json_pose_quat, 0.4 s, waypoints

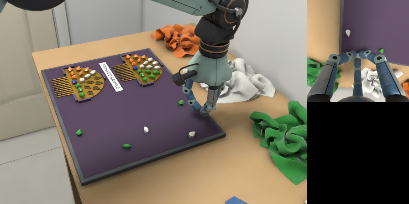R 646 68 857, 0 0 -100, 31 95 0, 9, tips 0 -13 147, 10 6 147, -12 6 146. Base. Camera 278 -388 1335, 36 69 -63, 90 -43 3
{"arm": {"position": [0.646, 0.068, 0.857], "rotation": [0.001, 0.159, 0.987, -0.001], "gripper": 0.009, "thumb": [0.000, -0.013, 0.147], "index": [0.010, 0.006, 0.147], "middle": [-0.012, 0.006, 0.146]}, "base": [0.000, 0.000, 0.000]}

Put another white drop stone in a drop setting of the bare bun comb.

{"arm": {"position": [0.597, 0.133, 0.859], "rotation": [-0.001, 0.376, 0.927, 0.001], "gripper": 0.000, "thumb": [0.000, -0.012, 0.147], "index": [0.007, 0.004, 0.145], "middle": [-0.009, 0.005, 0.145]}, "base": [0.001, 0.001, 0.000]}
